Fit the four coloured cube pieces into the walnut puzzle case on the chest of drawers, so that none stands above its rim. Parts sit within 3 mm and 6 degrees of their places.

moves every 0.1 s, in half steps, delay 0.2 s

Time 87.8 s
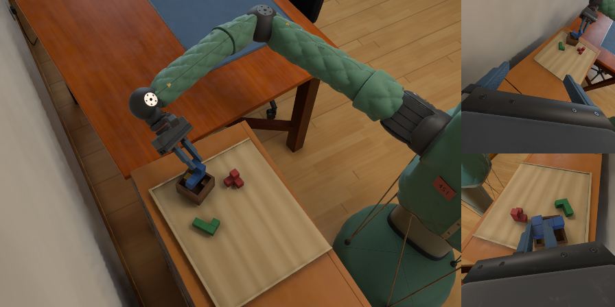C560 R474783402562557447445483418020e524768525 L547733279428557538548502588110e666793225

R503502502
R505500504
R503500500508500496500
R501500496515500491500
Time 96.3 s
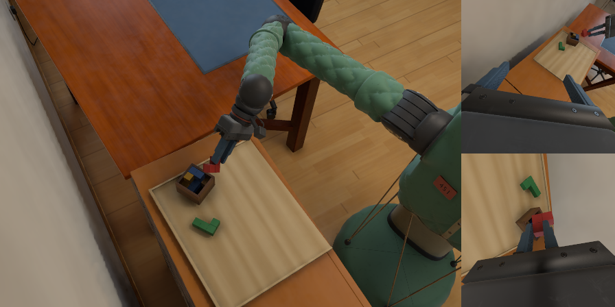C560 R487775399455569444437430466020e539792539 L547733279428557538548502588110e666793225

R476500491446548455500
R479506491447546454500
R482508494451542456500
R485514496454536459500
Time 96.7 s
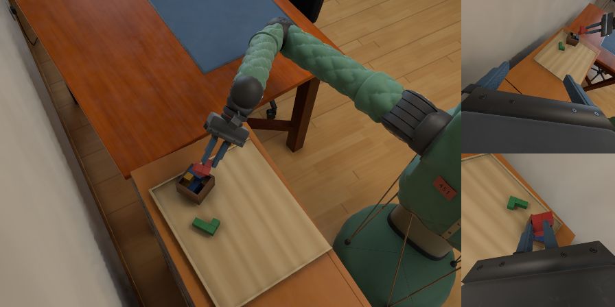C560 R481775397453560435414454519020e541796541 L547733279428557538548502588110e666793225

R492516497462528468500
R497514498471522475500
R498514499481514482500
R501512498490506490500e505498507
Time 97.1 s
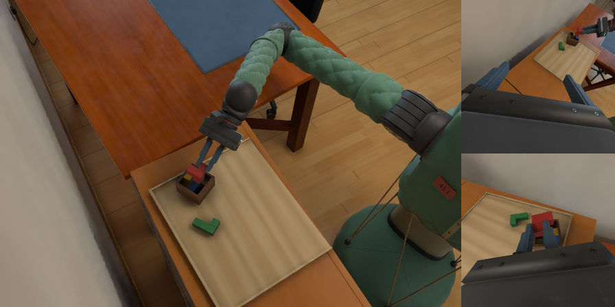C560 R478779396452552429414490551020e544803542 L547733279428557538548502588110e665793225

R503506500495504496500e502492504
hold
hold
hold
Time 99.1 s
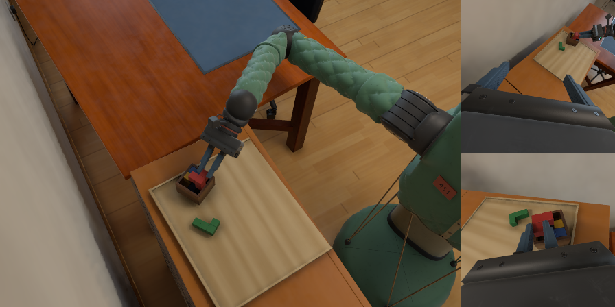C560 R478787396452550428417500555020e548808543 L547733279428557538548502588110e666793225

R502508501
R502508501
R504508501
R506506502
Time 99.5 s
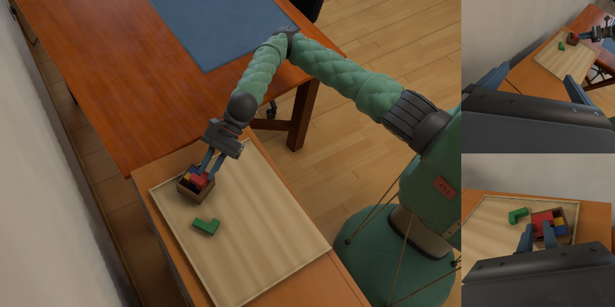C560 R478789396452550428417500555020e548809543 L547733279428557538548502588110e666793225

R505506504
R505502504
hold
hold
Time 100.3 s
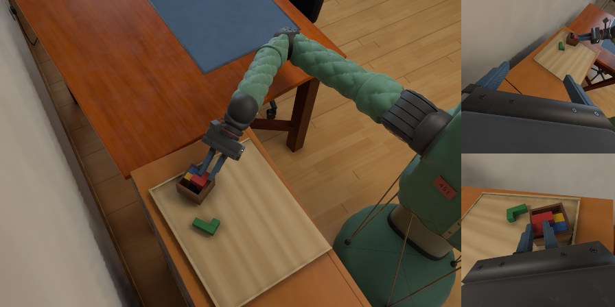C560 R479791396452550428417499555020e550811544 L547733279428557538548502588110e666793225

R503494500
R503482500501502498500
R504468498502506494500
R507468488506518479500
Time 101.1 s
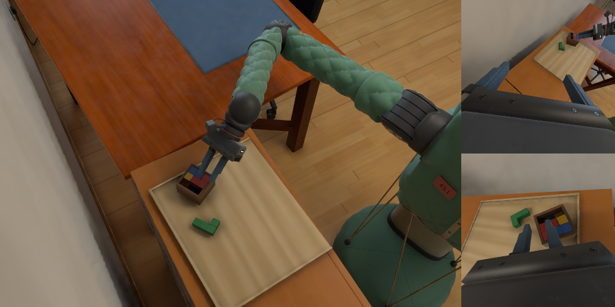C560 R480785392452563439428512569029e541798540 L547733279428557538548502588110e666793225

R517488450513550467500
R518490448515554471500e439338403
R518492448514554476500e447356392
R518494445514558478500e451364380
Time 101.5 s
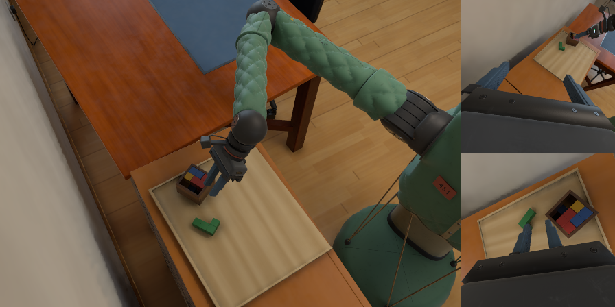C560 R483783381453581464463519591029e526765526 L547733279428557538548502588110e666793225

R517498450515560481500
R516502454515558487500
R515504458516556492500
R510504467514548496500
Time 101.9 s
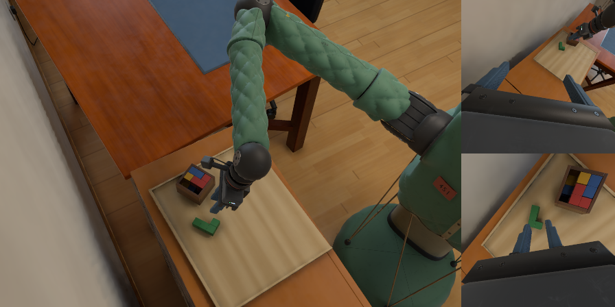C560 R486783370458590494509511599029e516736503 L547733279428557538548502588110e665793225

R507504478511540499500e485456412
R505504491507528501500
R502504497504516501500
R503502500502508501500
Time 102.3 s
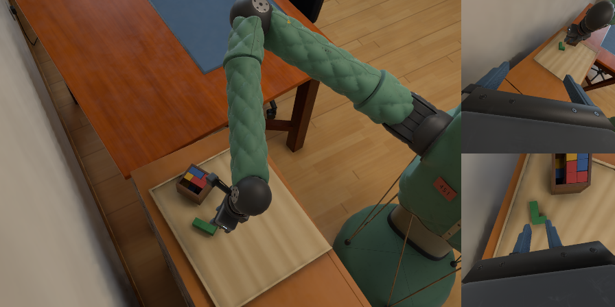C560 R487785363462591517542501591029e513720482 L547733278428557538548502588110e665793225

R504498498502502501500
hold
hold
hold
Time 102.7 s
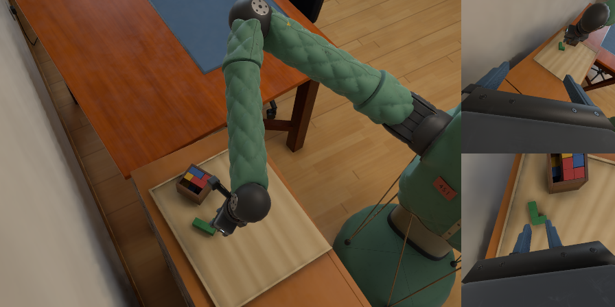C560 R487786363462590520547500588029e512718477 L547733279428557538548502588110e665793225

hold
R500508503500500500526
R499520504
R496530505498500499500
R495538503
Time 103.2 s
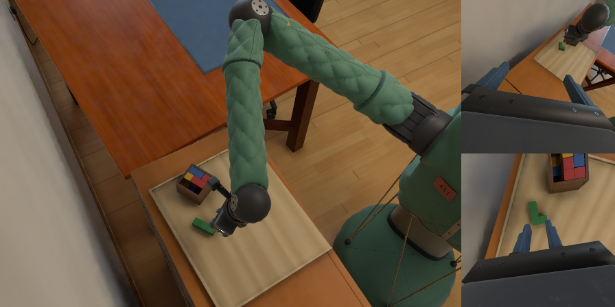C560 R487787363462590520547500588029e512718477 L547733279428557538548502588110e665793225

R493544505e484524488
R493546505e483526486
R496542505
R496534505
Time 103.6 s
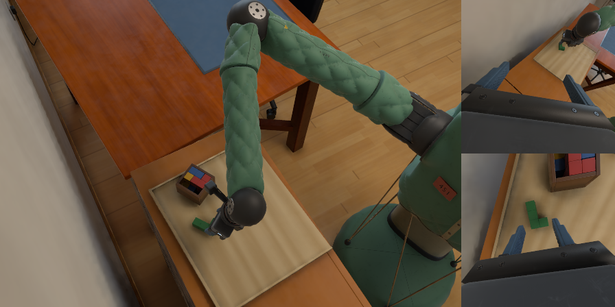C560 R485795364463591520547500588055e511722478 L547733279428557538548502588110e665793225

R498520503
R499512502
hold
hold
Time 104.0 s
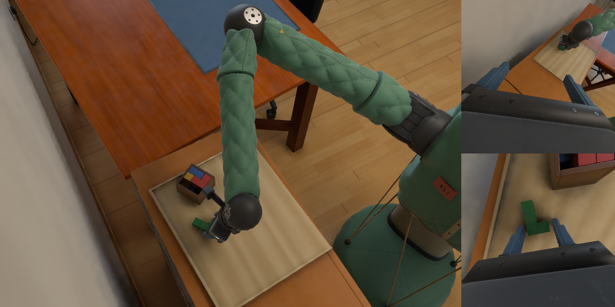C560 R484804365463591520547500588055e509725478 L547733279428557538548502588110e665793225

hold
R504496501500500500460
R504496501500500500460
R503496500500500500460
R503498500500500500460
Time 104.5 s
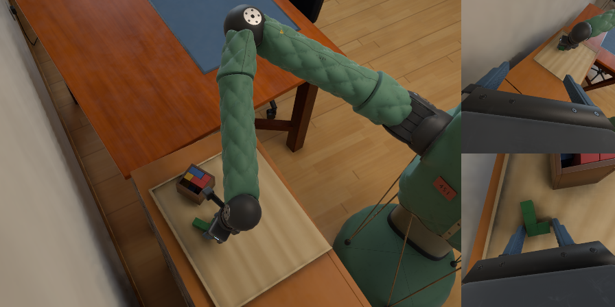C560 R484805365463591520547500588055e509725478 L547733279428557538548502588110e665793225

R503498500499500502490
R503498500499500502490
R503490500500498500490
R504478501500492497500
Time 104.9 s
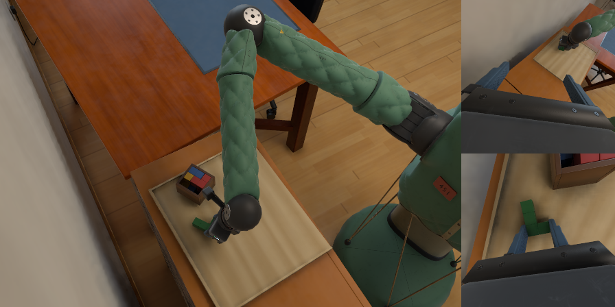C560 R484805365463591520547500588043e509725478 L547733279428557538548502588110e665793225

R506474502501476493500
R509476507501454486500e502524530
R514482511501438483500e503538545
R517488514498426483500e505544555
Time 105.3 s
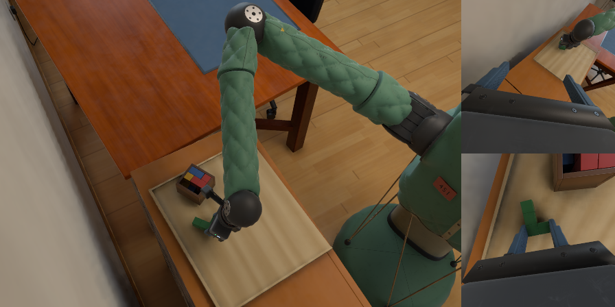C560 R484802365464592516539499592042e510725480 L547733279428557538548502588110e665793225

R522488514497418488500e507548559
R524490514495416491500e510552561
R524494514494418495500e511556557
R523496513493420499500
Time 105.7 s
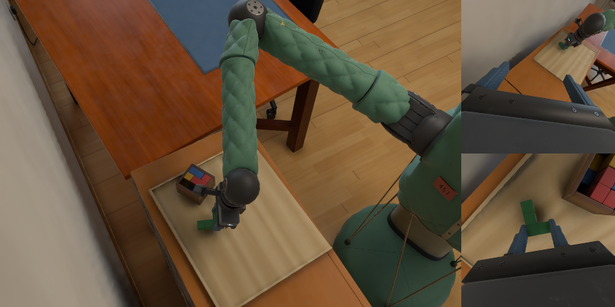C560 R487799368471596498486498599043e512735495 L547733279428557538548502588110e665793225

R522500514489418504500
R522502514487420507500
R519504512488432509500
R514504508490444510500
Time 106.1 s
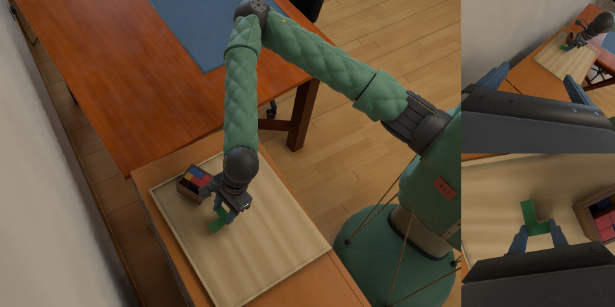C560 R492799371480595477430503572043e516748510 L547733279428557538548502588110e665793225

R509508505491456511500
R506512502494472508500
R504514501496484505500
R504512501
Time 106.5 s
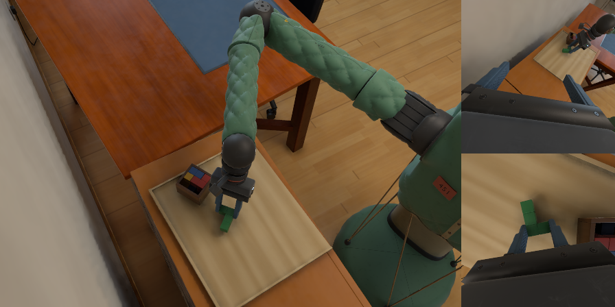C560 R494801373487591462406501535042e520758519 L547733279428557538548502588110e666793225

R504508501
hold
hold
hold
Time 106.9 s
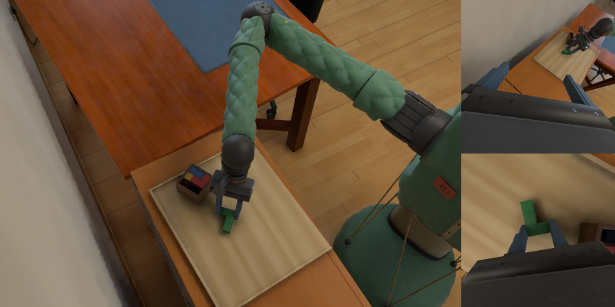C560 R494804373488590459404500528042e521761520 L547733279428557538548502588110e666793225

R503496500500500500514
R503496500500500500513
hold
hold
R503486500
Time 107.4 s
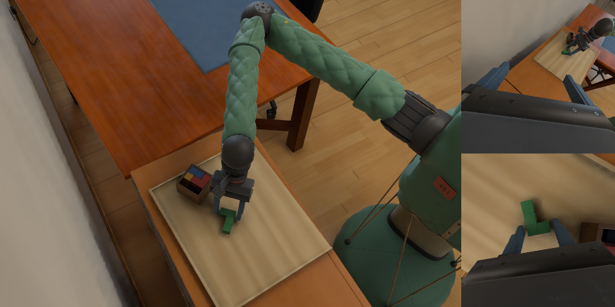C560 R495804373488591459404500528055e521761520 L547733279428557538548502588110e666793225

R503470500e493492489
R503456500503494505500
R506450499512482514500
R509450495521468524500
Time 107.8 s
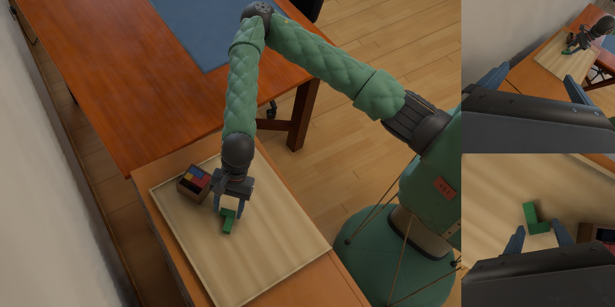C560 R494801373488591460404499528055e521760520 L547733279428557538548502588110e666793225

R513456493530454533500
R515464491537446537500
R517468491541444535500e480432438
R519472489542444533500e481434434
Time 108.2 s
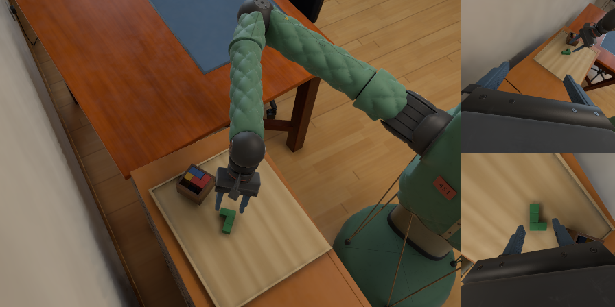C560 R496791372478593471403477498055e519751514 L547733279428557538548502588110e666793225

R517478488545444530500e483432431
R517480488549442528500e485426425
R519486489553442524500e489428423
R519490489552446521500e491434424
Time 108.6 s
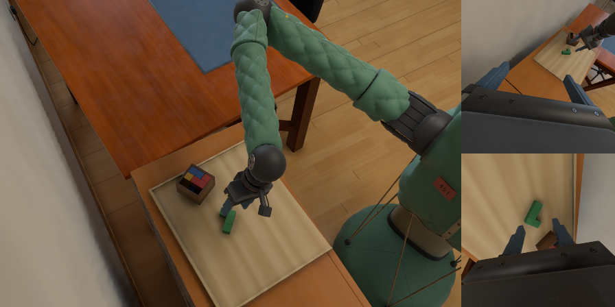C560 R500786369462592493427465442055e515733499 L547733279428557538548502588110e665793225

R515492491550450517500e492442425
R511494493546458513500e493452434
R508500496538466510500
R506502499528476507500
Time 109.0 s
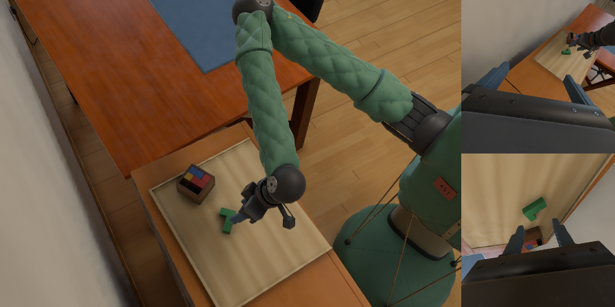C560 R502784367451587508456483412055e514723489 L547733279428557538548502588110e665793225

R503502500518484504500
R503500500512492501500
hold
R503498500500500500500
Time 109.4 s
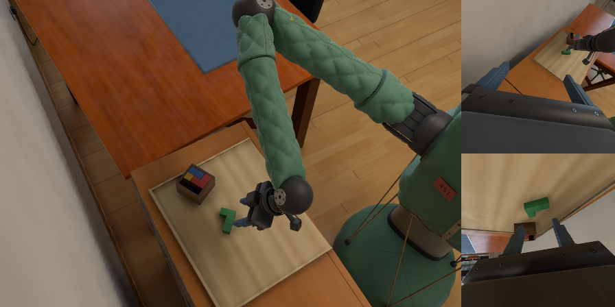C560 R502786367445582516471499404055e514717481 L547733279428557538548502588110e665793225

R503498500
hold
hold
hold
R500506500500500500522
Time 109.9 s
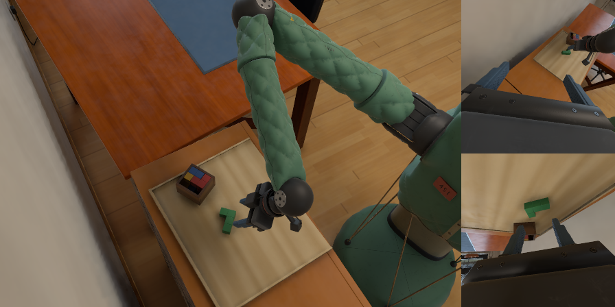C560 R503786366445582516472500404055e514716480 L547733279428557538548502588110e665793225

R497518500
R493530502
R490540503499500502500e484522488
R489544504e483526486
R489544504e486522486
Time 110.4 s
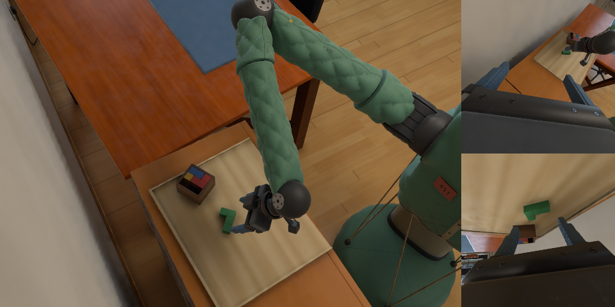C560 R501790366445582516472500404077e514717480 L547733279428557538548502588110e665793225

R490540503e487518485
R493532502e488516486
R496522502e490512487
R498514503
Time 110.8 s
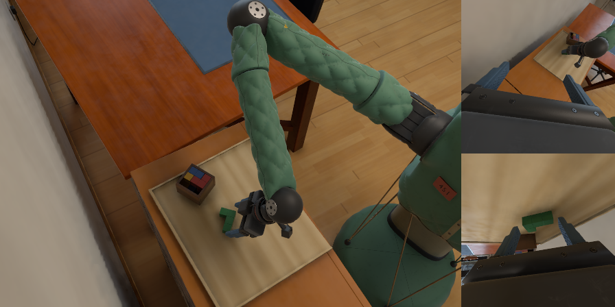C560 R498800367445582516472500404077e511722479 L547733279428557538548502588110e665793225

hold
hold
hold
R503496500500500500460
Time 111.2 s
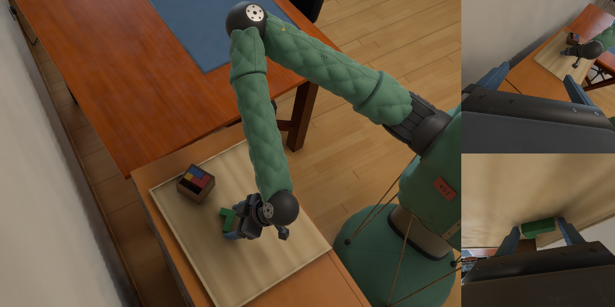C560 R497804368445582516472500404077e510724479 L547733279428557538548502588110e665793225

R503498500500500500460
R503498500500500500460
R503496500500500500490
R503488500500500500490
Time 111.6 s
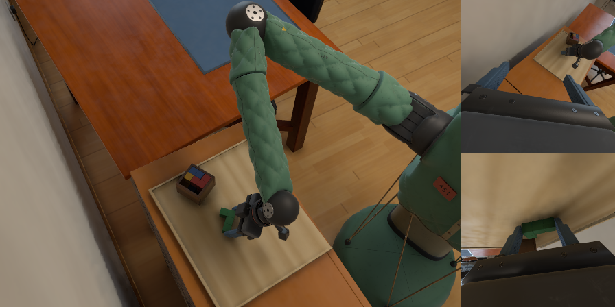C560 R497804368445582516472500404064e510724479 L547733279428557538548502588110e665793225

R503470502497502500490
R501454506483510502500
R498446509463524504500
R495446516448534502500e510546569
R490448523439540500500e512566585
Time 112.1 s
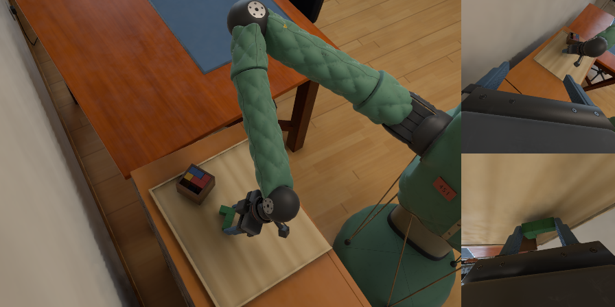C560 R497799368445583513469494405064e512724483 L547733279428557538548502588110e665793225

R485456529437544496500e515576588
R484460530437544493500
R484464530435544489500
R484468530434544487500
